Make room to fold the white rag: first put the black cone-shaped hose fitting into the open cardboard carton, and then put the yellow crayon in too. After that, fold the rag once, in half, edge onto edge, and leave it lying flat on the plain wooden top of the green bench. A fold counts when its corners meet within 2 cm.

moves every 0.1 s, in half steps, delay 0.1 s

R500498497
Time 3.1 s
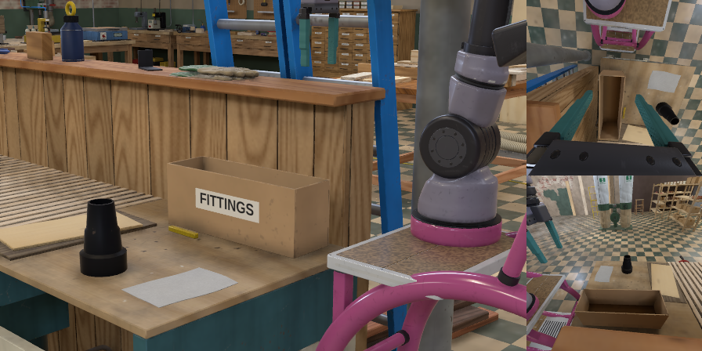C512 R531528682500600500432500427080e612454631

R489504494
R469516490
R443530485
R418542478
R401550474500498500500
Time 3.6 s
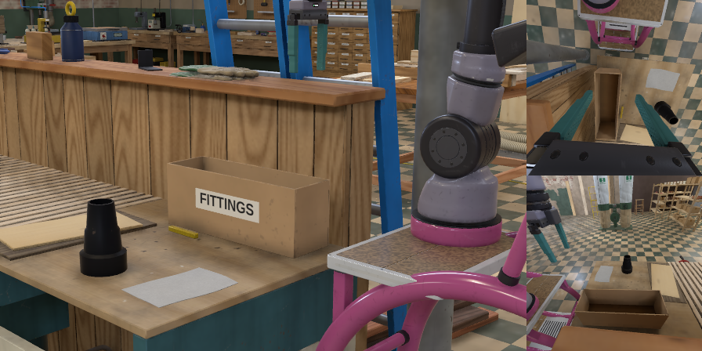C512 R522532680500600500432500426080e608454633

R392554471
R391556472
R391556472
R392556471
R392556471
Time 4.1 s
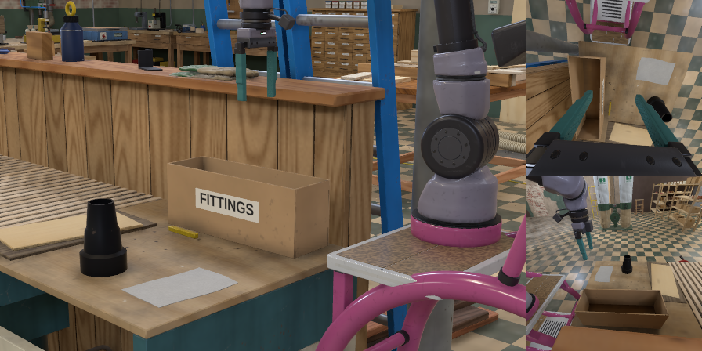C512 R495547674501600500433500426080e586454646

R391556472501498501500
R392556474
R394556472500498503500
R392554474
R391554472
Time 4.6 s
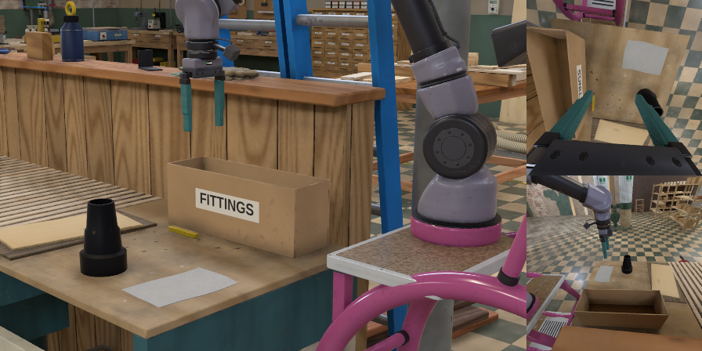C512 R467561667501600500434500425080e559462656

R392556471
R394556472501498501500
R392554474
R392554474
R394556472
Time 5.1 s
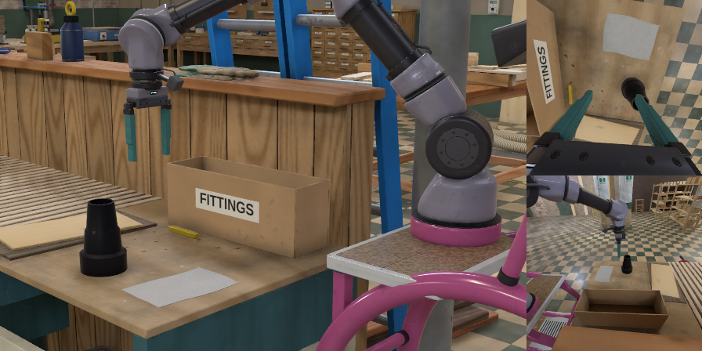C512 R438576661501600500434501425080e532478658

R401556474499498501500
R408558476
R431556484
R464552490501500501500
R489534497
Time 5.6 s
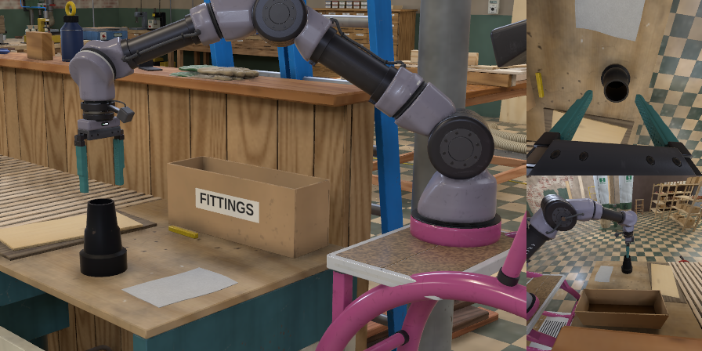C512 R416592655501600500435500424080e510501656

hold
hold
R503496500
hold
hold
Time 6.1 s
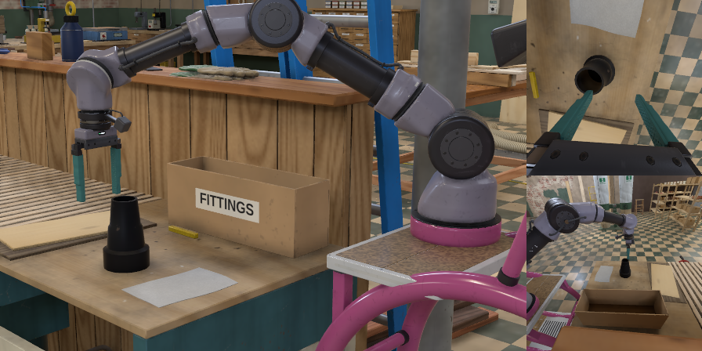C512 R415595655500600500435500424080e508504655

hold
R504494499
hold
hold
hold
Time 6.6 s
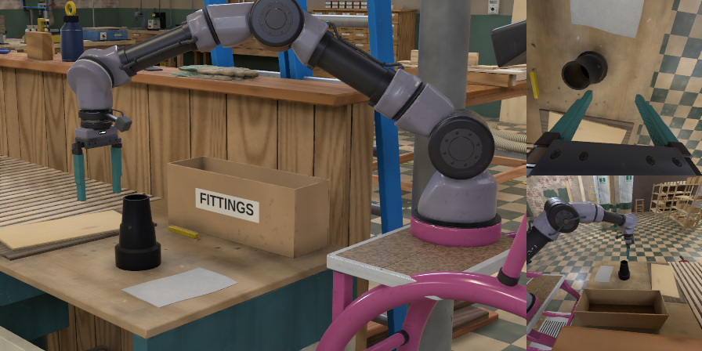C512 R415595655500600500435500424080e508504655

R522486510
R544472522
R569454534
R579452539
R571472533
R550506525
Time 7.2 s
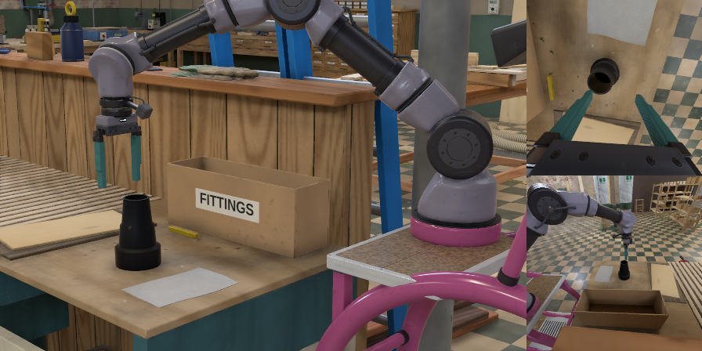C512 R427587661500600500435500424080e518491659

R526552511
R511582503
R503586497
R501564499
R501532499
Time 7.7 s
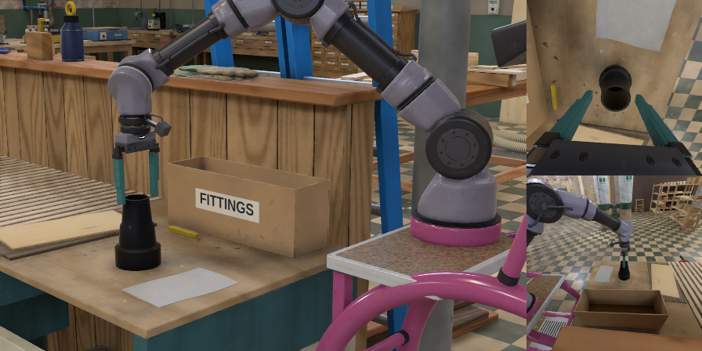C512 R433601665500600500435500424080e519491661

R501510499
hold
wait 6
R501498499500500500493
hold
hold
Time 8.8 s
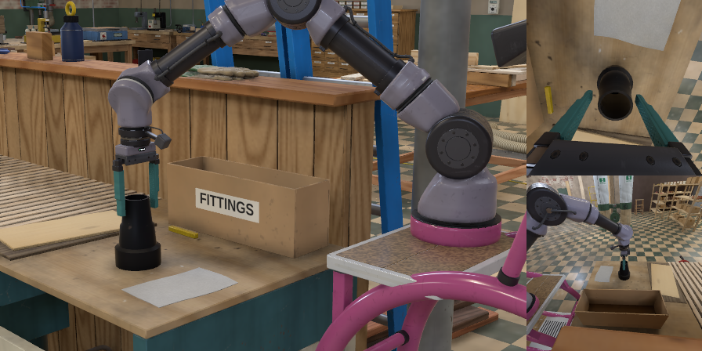C512 R433605664500600500435500424080e518493662

R501496499
R501496499500500500493
hold
R501498499500500500493
hold
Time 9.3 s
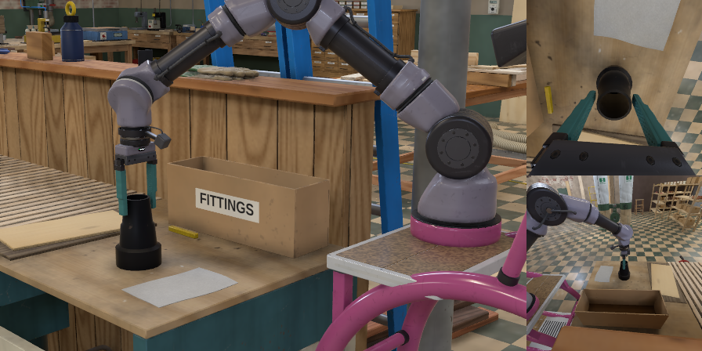C512 R433605664500600500435500424067e517493662

hold
hold
R501498499500500500493
R501498499500500500504
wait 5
R501474499
R503446500
R505410509
R510388523
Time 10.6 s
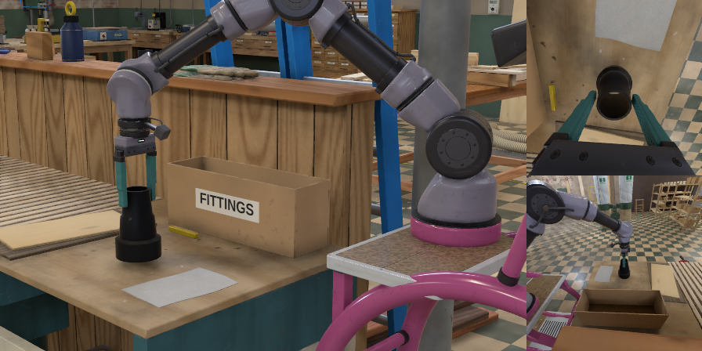C512 R433598665501600500435500424067e519491661

R519384548
R529396571
R538418592e548468538
R542436605
R544448614
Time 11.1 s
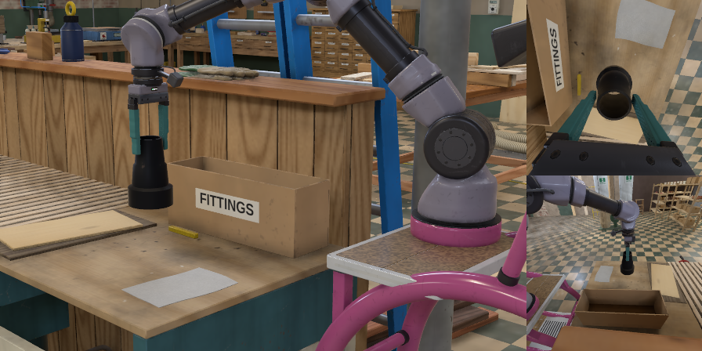C512 R440573681500600500435500424067e530482665

R544450614
R546450613
R546452613
R546452615
R544452614
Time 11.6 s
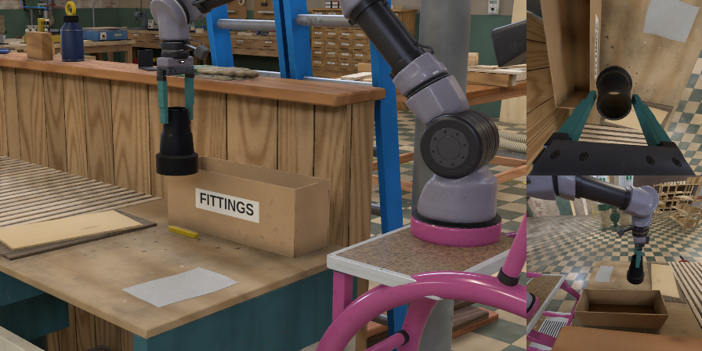C512 R451561711500600500435500424067e539478675

R544452614
R543458610
R538480592
R531508572
R518530540
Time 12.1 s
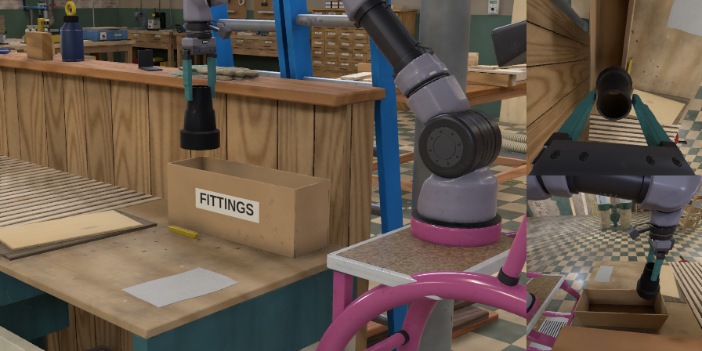C512 R462553738500600499435500424067e543480686

R508540517
R501528501
R501510499
R503498497501500501500
hold
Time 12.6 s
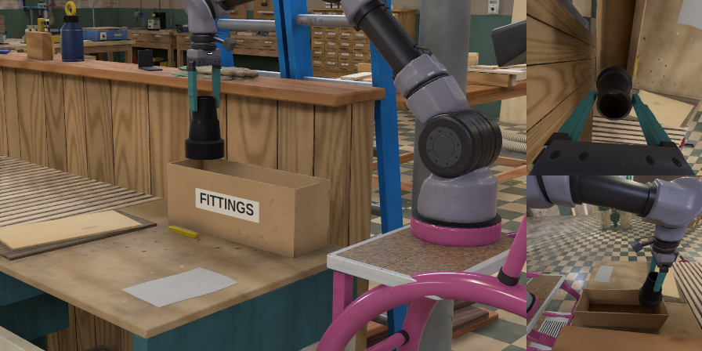C512 R464560742500600500435500424067e543482689

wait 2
R500496497
R499506496
R497526494500498500500
R497554494
R499576496
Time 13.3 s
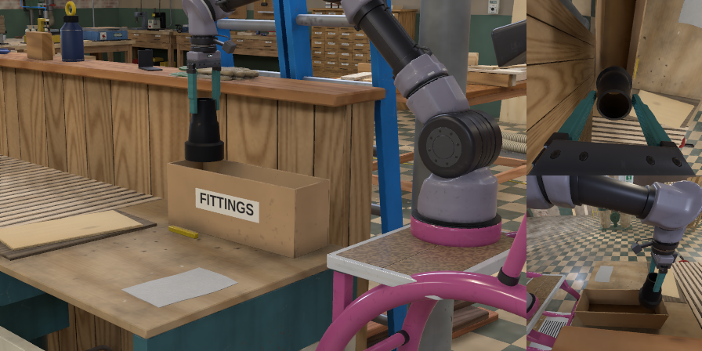C512 R463563742500600500435500424067e543482689

R500588497
R502592496
R503594497
R501594499e486530526
R501584499
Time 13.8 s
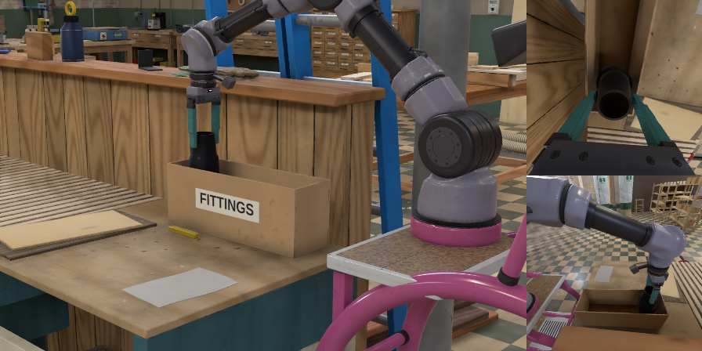C512 R463586741500600500436500423067e540487693

R501568499
R502548496
R502532496
R500516497
hold
